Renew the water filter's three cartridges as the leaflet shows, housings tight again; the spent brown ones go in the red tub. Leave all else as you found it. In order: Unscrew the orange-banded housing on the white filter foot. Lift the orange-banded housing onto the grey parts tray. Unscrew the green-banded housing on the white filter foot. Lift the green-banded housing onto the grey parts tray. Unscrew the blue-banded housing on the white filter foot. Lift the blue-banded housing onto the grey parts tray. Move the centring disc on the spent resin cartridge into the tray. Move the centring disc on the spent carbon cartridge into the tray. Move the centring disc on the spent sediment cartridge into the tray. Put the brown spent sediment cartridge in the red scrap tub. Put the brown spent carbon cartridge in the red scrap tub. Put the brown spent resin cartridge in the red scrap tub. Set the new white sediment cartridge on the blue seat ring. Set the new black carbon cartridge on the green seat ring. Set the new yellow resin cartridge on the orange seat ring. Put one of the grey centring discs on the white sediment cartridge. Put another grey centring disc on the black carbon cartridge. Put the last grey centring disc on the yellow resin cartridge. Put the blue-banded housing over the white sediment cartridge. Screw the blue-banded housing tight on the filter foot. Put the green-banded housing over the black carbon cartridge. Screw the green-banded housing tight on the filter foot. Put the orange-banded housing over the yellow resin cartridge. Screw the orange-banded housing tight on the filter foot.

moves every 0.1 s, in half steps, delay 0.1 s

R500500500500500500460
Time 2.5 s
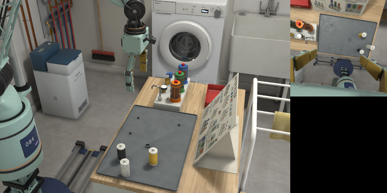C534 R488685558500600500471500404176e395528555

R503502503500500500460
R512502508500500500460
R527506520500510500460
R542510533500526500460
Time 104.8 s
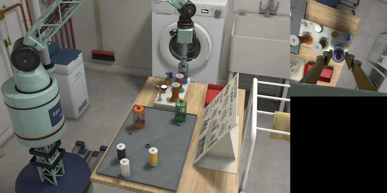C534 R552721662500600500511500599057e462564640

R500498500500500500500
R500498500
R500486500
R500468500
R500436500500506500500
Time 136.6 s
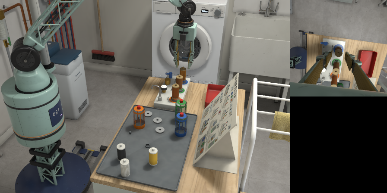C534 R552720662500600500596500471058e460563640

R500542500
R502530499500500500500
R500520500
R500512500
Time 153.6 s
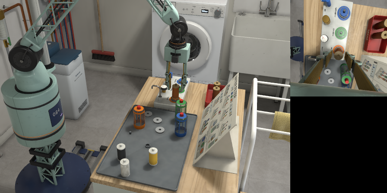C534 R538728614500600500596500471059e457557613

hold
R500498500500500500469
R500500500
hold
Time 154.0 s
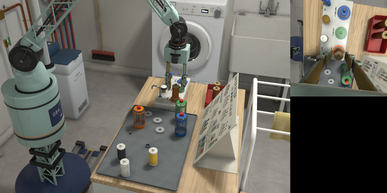C534 R538729614500600500596500471059e458557613

hold
hold
hold
hold
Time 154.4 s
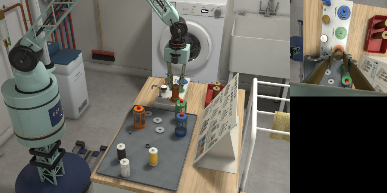C534 R538729614500600500596500471036e458557613

hold
R500486500
R502470499
R508450499
R519444499
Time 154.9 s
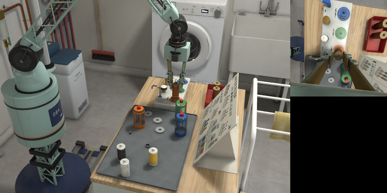C534 R538725614500600500596500471036e456556613

R546458498
R574482498
R599502497
R612504497
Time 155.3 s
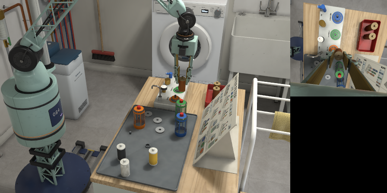C534 R549717614499600500596501471036e457556613

R618502495
R618504495
R616502496
R610504498
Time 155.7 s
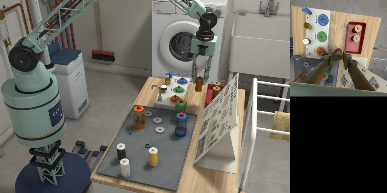C534 R572717614497600500596503471036e471571613

R595504497
R578504497
R554502497
R534502500
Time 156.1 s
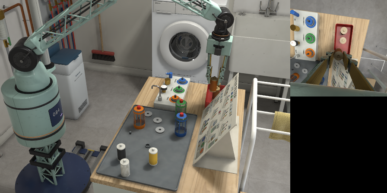C534 R590718613498600500596502471036e482586613

R515502501
hold
hold
hold
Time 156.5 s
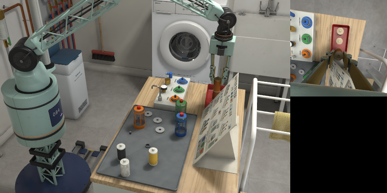C534 R593718613500600500596500471036e484589613

R500512500
R500530500
R500556500
R500570500
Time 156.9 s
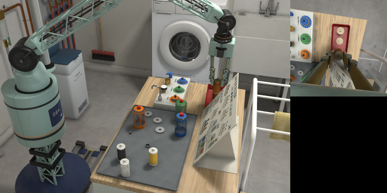C534 R593722613500600500596500471036e485590613

R500574500
R500568500
R500552500
R500542500
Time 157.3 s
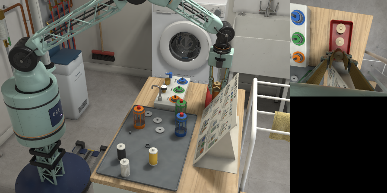C534 R593736613499600500596501471036e489597613

R500528500
R500516500
hold
hold
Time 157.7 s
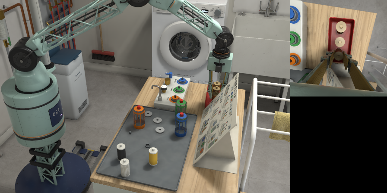C534 R593742613500600500596500471036e490600613

hold
R500500500500500500521
hold
hold
R500498500
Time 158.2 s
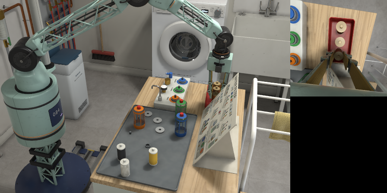C534 R593742613500600500596500471041e490599613

R500486500
R500470500
R500442500
R494424502
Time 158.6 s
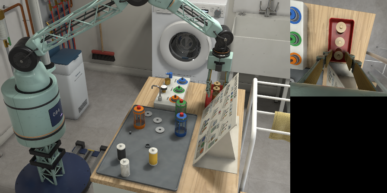C534 R593739613500600500596500471058e489598613

R473424514
R446440528
R422458542
R405468548
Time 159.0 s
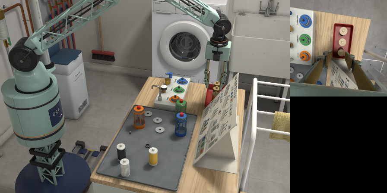C534 R588725616501600500596499471058e482586614

R395476550
R391480540
R388480525
R386480508
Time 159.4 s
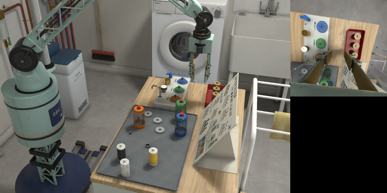C534 R567719625502600500596498471058e468568619

R387480484
R396482462
R406482437
R418482422
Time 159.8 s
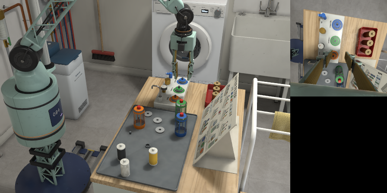C534 R545716623503600500596497471058e453554618

R429488407
R439496399
R446502394
R449506391
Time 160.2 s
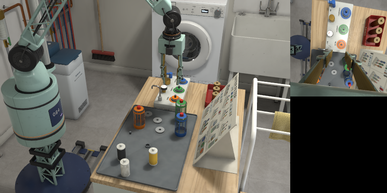C534 R529713605502600501596498471058e444546608

R449508391
R451510390
R450512393
R452512392
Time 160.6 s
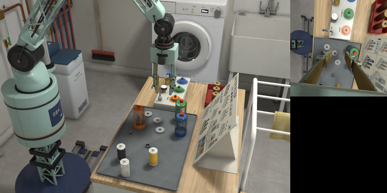C534 R519714583501600502596499471058e439543596

R450512393
R451512390
R449510391
R449510391
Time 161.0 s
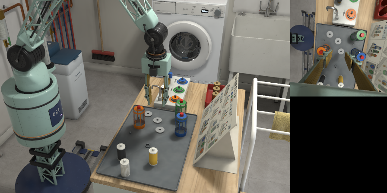C534 R509717561501600502596500471058e435543583

R449510391
R451512390
R451512390
R451512390
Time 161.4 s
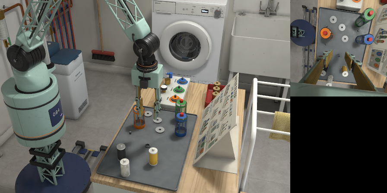C534 R499719539501600502596500471058e430543571

R449512391
R449512391
R449512391
R449512391
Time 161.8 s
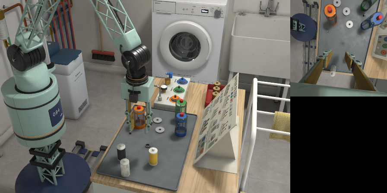C534 R489721517501600502596500471058e426545558

R452514392
R453516396
R461522412
R470526430
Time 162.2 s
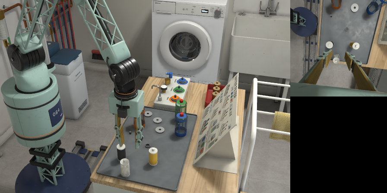C534 R479723496501600502596500471058e422549545

R482526458
R490524478
hold
hold
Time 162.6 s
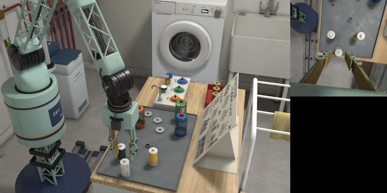C534 R474728486500600502596500471058e421552538

hold
hold
R502510499
R503520501
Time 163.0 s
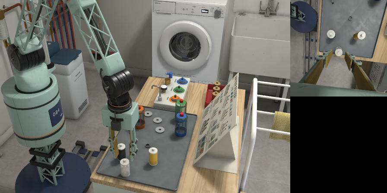C534 R474729486500600501596500471058e421553538

R503538501
R500546500
R500546500
R500538500
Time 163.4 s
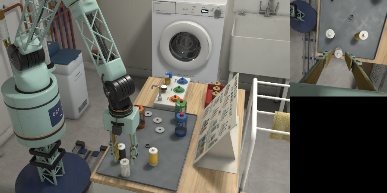C534 R475735486500600501596500471058e425556535

R500526500
R500516500
hold
hold
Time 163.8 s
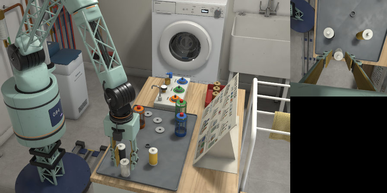C534 R475741486500600501596500471058e427560533

hold
R500500500500500500470
hold
hold
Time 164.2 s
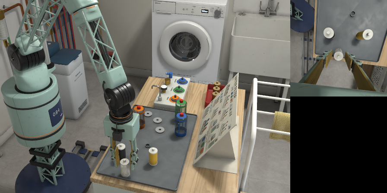C534 R475742486500600501596500471058e427560533

hold
hold
hold
hold
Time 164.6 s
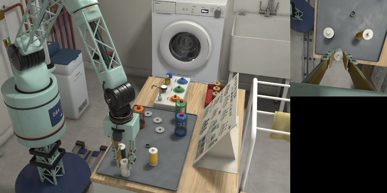C534 R475742486500600501596500471036e427560533

hold
R500486500
R500470500
R503448508
R510438522
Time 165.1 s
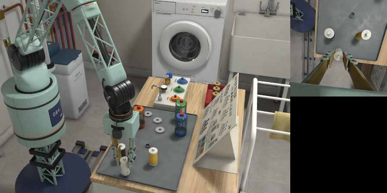C534 R475738486500600500596500471036e426558534

R521444552
R535460577
R544476595
R546480602
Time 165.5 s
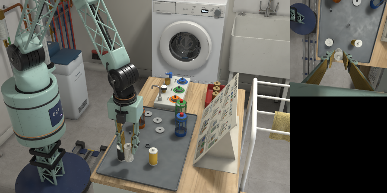C534 R480728498500600499596500471036e424550544

R546484602502500499500
R546486602
R546486602
R549486603
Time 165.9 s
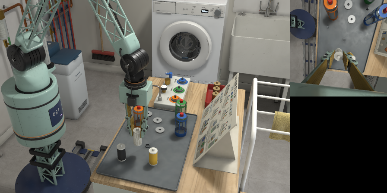C534 R489724519500600498596500471036e428546558

R547486604
R547488604
R547488604
R547488604
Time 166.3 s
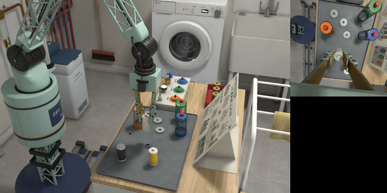C534 R498721540500600498596500471036e432544571

R547486604
R547486604
R548486602
R549488603
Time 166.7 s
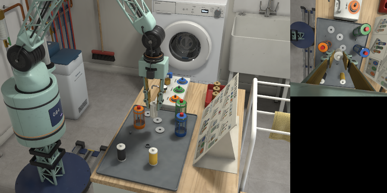C534 R508718561500600498596500471036e435543584

R549488603
R547488604
R546486602
R549486603
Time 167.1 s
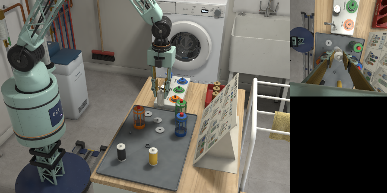C534 R517715583500600498596500470036e439543596

R549488603
R547490604
R547496604
R549500603
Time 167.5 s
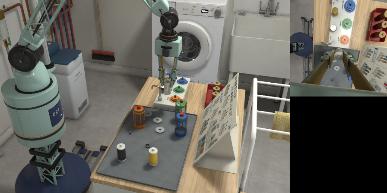C534 R526713604499600498596500471036e442545607

R549506603
R547510604
R549512603
R549510603
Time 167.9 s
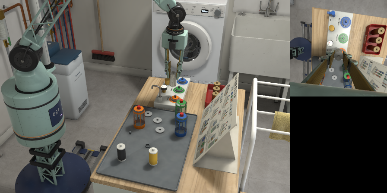C534 R536714625499600498596500471036e448549619

R549512603
R549512603
R548516600
R544520595
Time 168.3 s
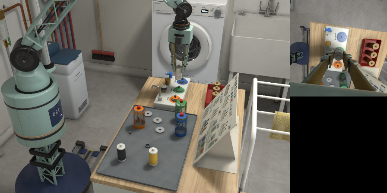C534 R545716646499600498596500470036e455556630

R535528579
R528534558
R516530532
R507524514
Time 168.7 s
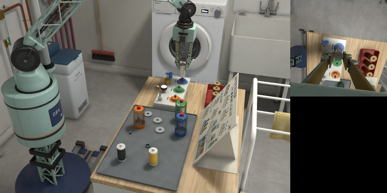C534 R552722661499600498596500471036e461564640

hold
R501504497
hold
hold
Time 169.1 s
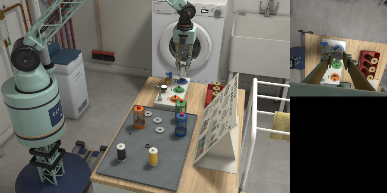C534 R552724662500600500596500471036e462565641

hold
R500502500
R501504502
R501508502
R500508500
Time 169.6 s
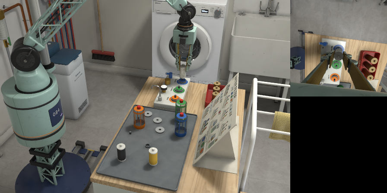C534 R552724662500600500596500471036e463566641

R500510500
R500510500
R500512500
R500512500
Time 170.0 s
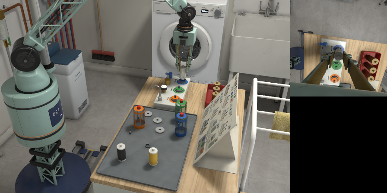C534 R552726662500600500596500471036e463567641

R500510500
R500510500
hold
hold
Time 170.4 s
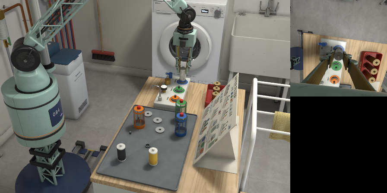C534 R552728662500600500596500471036e464568641

hold
hold
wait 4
R500500500500500500522
hold
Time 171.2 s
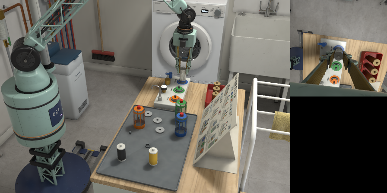C534 R552729662500600500596500471036e465568641

hold
hold
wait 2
R500496500
R500486500
